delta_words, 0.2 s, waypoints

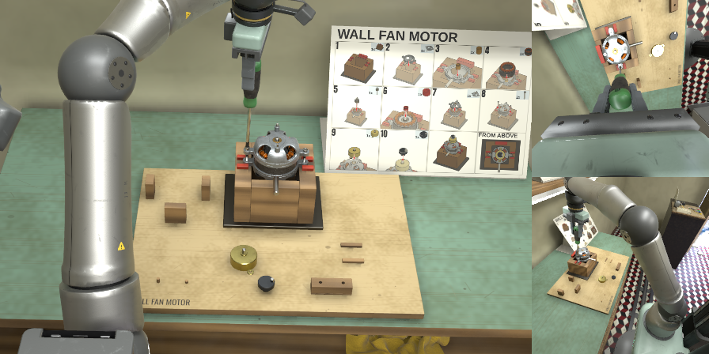R 10 868 1266, 0 100 5, -17 5 -98, 32. Base. Camera 1191, 3 65 76, 100 -4 0

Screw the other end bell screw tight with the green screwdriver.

R down 4 cw 27 tipleft 1 close 10 B500500500
